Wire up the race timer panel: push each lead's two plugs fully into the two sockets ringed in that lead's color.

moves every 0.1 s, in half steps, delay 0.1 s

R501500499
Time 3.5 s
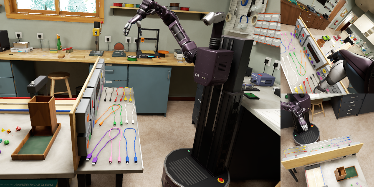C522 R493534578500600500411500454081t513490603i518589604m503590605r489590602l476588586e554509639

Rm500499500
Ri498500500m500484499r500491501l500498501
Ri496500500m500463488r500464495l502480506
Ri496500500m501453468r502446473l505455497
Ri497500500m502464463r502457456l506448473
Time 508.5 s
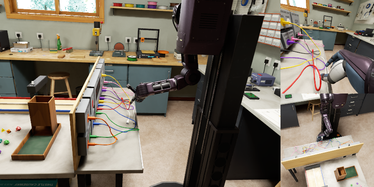C522 R496629538451583528539492592014t512521605i513558605m505536563r492534555l482533550e572575512

R512464513492494509500
R511466512493494507500
R506474508496496504500e526492504
R503486503497498503500e514496496
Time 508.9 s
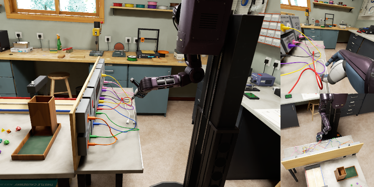C522 R498622541446581522536498593016t512519605i513560605m505536563r492534555l482533550e579573517

R500494500e508498497
hold
hold
hold
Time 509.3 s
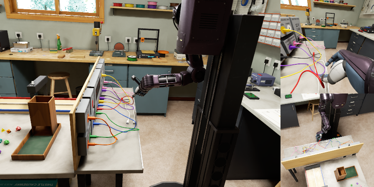C522 R499620541445581521535500594016t512519605i513560605m505536563r492534555l482533550e580573517

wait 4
R497500497
hold
hold
hold
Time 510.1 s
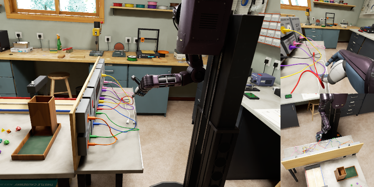C522 R498620541445581521535500594016t512519605i513560605m505536563r492534555l482533550e580573517

R500510497501500499500t500503500i500497500m500500499
R498524496t501508498i501492498m500500498r500500499l501500499e488502511
R497544495504502496500t500503500i500497500m500500499r499500500l501500500e478506507
R496558496505504494500t501507499i501493499m500500499r500500499l500500499e470510495
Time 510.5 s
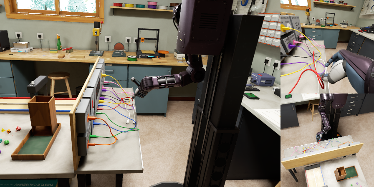C522 R498623541445581522535499594009t513524604i513555605m505536561r492534555l482533549e579573517

R494568495505506494500t500500501i499500500m500500501r500500501l500500501e465512477
R495570493505504494500t501507498i501493498m500500499r500500499l500500499
R497568495505504494500t499497501i499503501m500500501r500500501l500500501
R501562501505504494500
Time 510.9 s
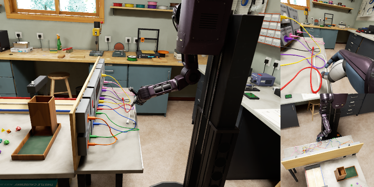C522 R498635541449582526538494592005t513527604i513552604m505536562r492534555l482533550e572575515

R508542515503506497500
R516522527500506497500t500498500
R517508529500506500500
R514504520
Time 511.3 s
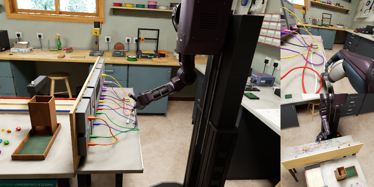C522 R500644545452583530541491591010t512524605i513555606m505536562r492534556l482533550e567576514

R509502511500502500500
R503500505
hold
hold
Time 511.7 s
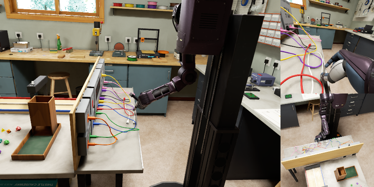C522 R501645547453583530542491590010t512523604i513555606m505536562r492534556l482533550e568576516

hold
hold
R496490499500496500500t500497500i500503500
R490478502500492500500
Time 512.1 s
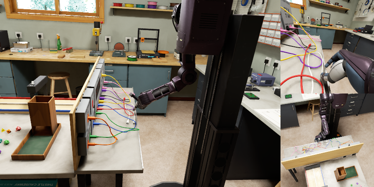C522 R501645547453583530542491590010t512523604i513555606m505536562r492534556l482533550e568576516

R480466504500482500500
R473460503497472500500
R471468496496464502500
R471480490496460502500
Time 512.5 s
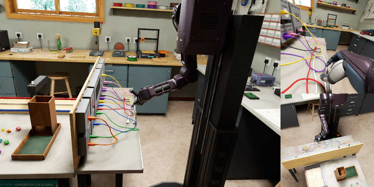C522 R497638548449583522529493595014t512521604i513558606m505536562r492534556l482533550e572575519

R469488486494460500500e512488556
R469490486494460500500e504488565
R469492486494460500500e501486562
R469494486494458500500
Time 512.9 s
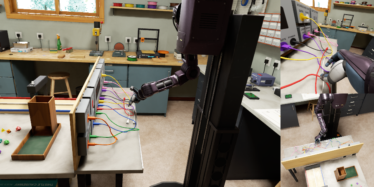C522 R491636545445583504502496600014t512521604i513558606m505536562r492534556l482533550e575573529

R469494486494458500500
R471496488496460499500
R471498488497460500500
R471500488497460500500
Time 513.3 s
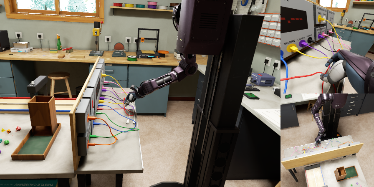C522 R485635542446583486474499596014t512521604i513558606m505536562r492534556l482533550e574570540

R472504486500458500500
R472506486500458500500e469484550
R472510486500460500500e466484545
R474516487500464500500e465488533
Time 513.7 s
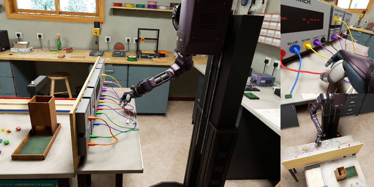C522 R480636539453583471447500585014t512521604i513558606m505536562r492534556l482533550e570567549

R482528490500478500500
R491538492500490500500
R495538493
R497532495
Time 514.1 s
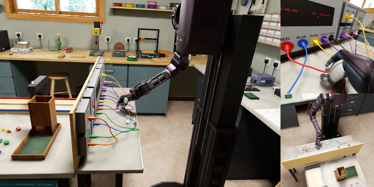C522 R477642537457583465436499577014t512521604i513558606m505536562r492534556l482533550e564567551

R500520497
hold
hold
R499500499
hold
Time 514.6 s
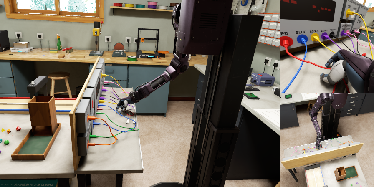C522 R476645537457583465436500577014t512521604i513558606m505536562r492534556l482533550e563570547

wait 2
Rt500505500i500494500
hold
Rt500505500i500494500
Rt500504500i500493500
Rt500504500i501494500
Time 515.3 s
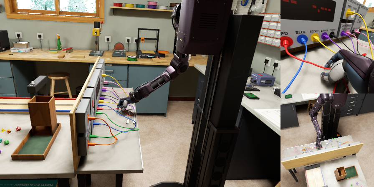C522 R476645537457583465436500577007t512525604i513553606m505536562r492534556l482533550e563570546

Rt500504500i501493499
Rt500504500i501493499
Rt500504500
Rt500504500i501496499
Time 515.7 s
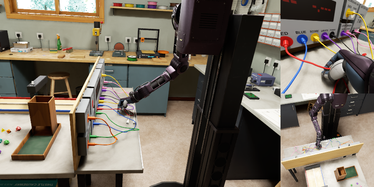C522 R476645537457583465436500577000t513530604i514545605m505536562r492534556l482533550e563570546

Rt500504500i501496499
R501492499t500505500
R503482503t500506500i500497499
R508468509t500507500i500496499
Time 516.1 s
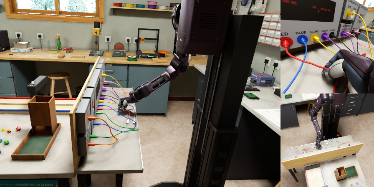C522 R476644537457583465436500577000t512533605i515542605m505536562r492534556l482533550e563569547

R509454514499500499500t500508499
R511446518t501508497i501494498r500500499e515466556
R510442519t501515495i502487495m500500498r500500498l500500498e513462554
R511440523499502501500t502520492i503482492m500500497r500500497l501500498e516460551
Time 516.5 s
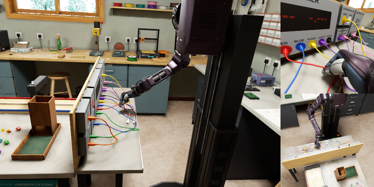C522 R478635540457583464436500577000t512535606i514542605m505536562r492534555l482533550e566565555

R512438529497502503500
R512438535497504503500t503521492m500500497r500500498l501500498
R514434539497504503500m500500497r500500498
R517432542499504504500r500500498l500500498
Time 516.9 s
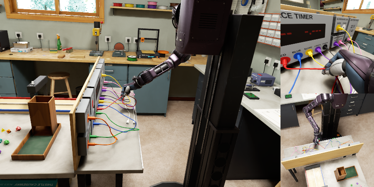C522 R480623545456582464437501578000t512534606i515540605m505537558r492533552l483533547e569557564

R515432543499504504500m500500497r500500498l500500498e518442548
R515432543498504506500r500500498e514438547
R515430543m500500498r500500498l500500498e514436545
R514438539499504504500m500500498r500501498e515442537
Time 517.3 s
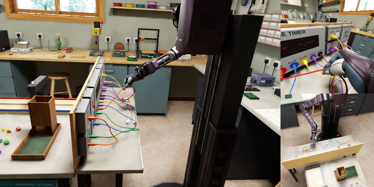C522 R482611552453580463439501579000t512534606i515540605m506537555r492533550l482533545e572547573

R510452531m500501498l500501498e511456526
R510468522499502501500r500501499e509470516
R508480515r500501499e506480511
R506488511l500501499e505486507
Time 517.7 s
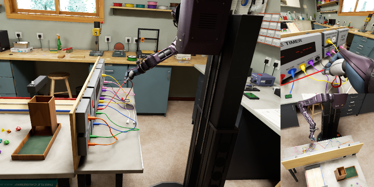C522 R483603556452579463440501580000t511534606i515540605m506538553r492534548l482534543e574539578

Re503492503
Rr499501499
hold
hold
R507498507504500498500t503518494i502488494
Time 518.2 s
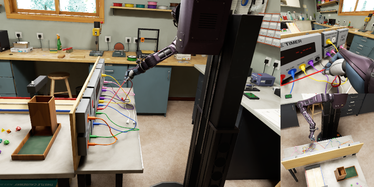C522 R483603556452579463440501580000t511534606i515540605m506538553r491536547l482535543e574538579

R507504504509500492500t502516495i501490496r500501500
R507512498515498484500t502515495i501491496
R505520494520496478500t503514496i502492497
R505528488524494473500t502513496i501493497m500500501r500500501l500500501
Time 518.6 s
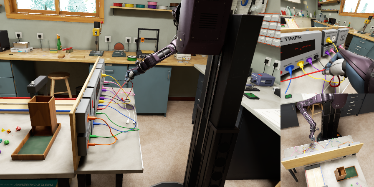C522 R484605556458585468439500580000t511533606i514540604m506538553r491536547l482535543e571538579

R503530484527492470500r500499501e451514502
R502532483525494469500t502512497i500494498m500500502r500499502l501499502e453522493
R500532482525494469500e458532484
R500534482524494470500m500499502e465538477
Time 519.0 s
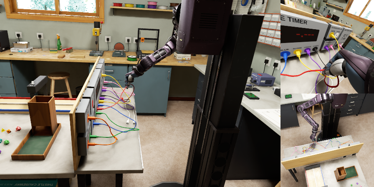C522 R486612554478596482436499577000t511533606i514540605m505538554r491535549l482534544e562541579

R503534481524494470500r500500501l500500501e464540474
R509530490521496473500
R516524500519498479500m500500501
R521516513512500487500
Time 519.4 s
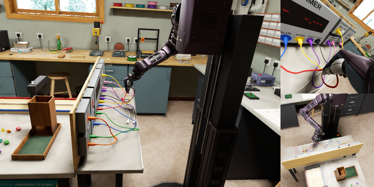C522 R487618552495600495433500575000t511534606i514540605m505537556r491535550l482534545e555549574

R524510521507502493500
R526506525
R526504525503502497500r500499501l501500501
R526504525503502497500m500500501
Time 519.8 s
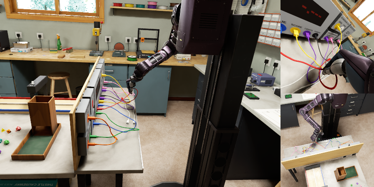C522 R492621556502600501434500575000t511534606i514540605m505537556r491535550l482534545e556548575

R526506525503504497500
R526506528503504497500
R527504530503504497500
R527504527503502497500
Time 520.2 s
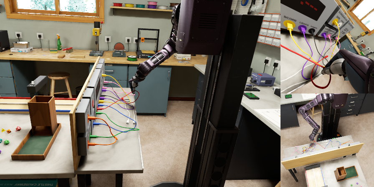C522 R497622561504600503435501576000t513534606i514541605m505537557r492534551l482534546e558545577

R521502521
R514500515503502500500
R509500508
hold
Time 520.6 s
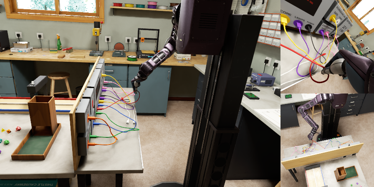C522 R500622564505600504436500577000t514534606i514541605m505537557r492534551l482534546e560543578

hold
hold
R504498514501498499500
R502498525501496499500t499511497i501494498
R501498535501494499500
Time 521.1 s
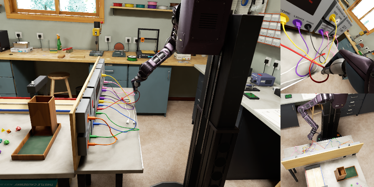C522 R500622566506600504436500577000t514533606i514541605m505537557r492534551l482534546e560542579

R501500541501494499500m500500501
R501500544501492499500r500500501
R500498548501492499500l500499501e488466519
R501498547501492499500t498510497e488466519
